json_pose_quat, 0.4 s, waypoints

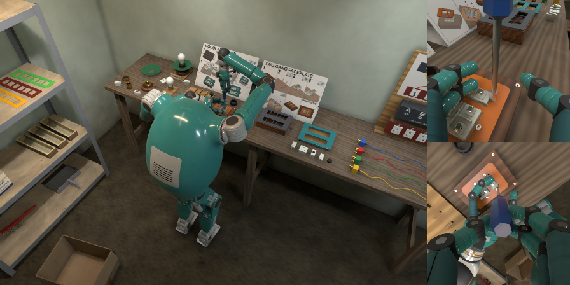R 437 38 1041, 1 -2 -100, -56 -83 1, 12, tips 0 -14 145, 12 19 146, -12 12 146. L 440 28 892, 40 -85 -34, -91 -42 -1, 50, tips 0 35 145, 12 -33 147, -12 -33 146. Base. Camera -872 -680 2171, 58 35 -73, 51 -86 0
{"right": {"position": [0.437, 0.038, 1.041], "rotation": [0.008, 0.956, -0.295, 0.006], "gripper": 0.012, "thumb": [0.000, -0.014, 0.145], "index": [0.012, 0.019, 0.146], "middle": [-0.012, 0.012, 0.146]}, "left": {"position": [0.440, 0.028, 0.892], "rotation": [0.305, 0.687, -0.443, 0.489], "gripper": 0.050, "thumb": [0.000, 0.035, 0.145], "index": [0.012, -0.033, 0.147], "middle": [-0.012, -0.033, 0.146]}, "base": [0.000, 0.000, 0.000]}

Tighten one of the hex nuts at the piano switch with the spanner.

{"right": {"position": [0.438, 0.038, 1.036], "rotation": [0.008, 0.909, -0.417, 0.005], "gripper": 0.001, "thumb": [0.000, -0.002, 0.140], "index": [0.012, 0.005, 0.141], "middle": [-0.012, 0.006, 0.144]}, "left": {"rotation": [0.305, 0.688, -0.442, 0.488]}}
